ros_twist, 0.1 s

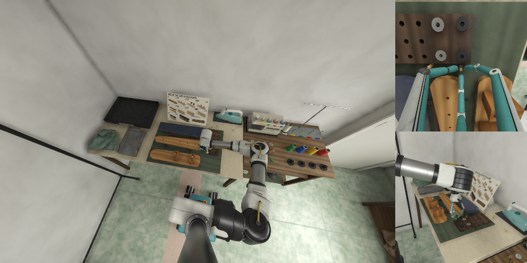R 498 55 850, 1 0 -100, -90 44 -1, 19, tips 0 -16 200, 14 8 200, -13 8 199. Base. Camera 43 11 1992, 48 12 -87, 23 -97 0

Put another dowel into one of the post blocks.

twist: {linear: {x: 0.000, y: -0.001, z: -0.029}, angular: {x: 0.00, y: 0.00, z: 0.00}}
gripper: {position: 0.019}
thumb: {thumb_x: 0.000, thumb_y: 0.000, thumb_z: 0.000}
index: {index_x: 0.000, index_y: 0.000, index_z: 0.000}
middle: {middle_x: 0.000, middle_y: 0.000, middle_z: 0.000}
cmd_vel: {linear: {x: 0.000, y: 0.000}, angular: {z: 0.00}}
